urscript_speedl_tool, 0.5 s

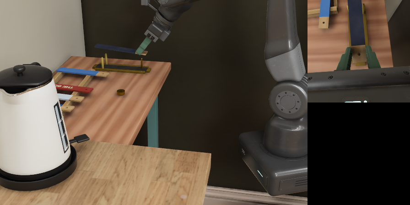R -52 540 1537, -58 80 13, 22 0 98, 30. Camera 620, -1 44 90, 100 2 0

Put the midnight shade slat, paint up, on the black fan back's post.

speedl(in_tool([-0.014, -0.002, 0.017, -0.01, 0.00, 0.01]), a=5)
rq_move(255)
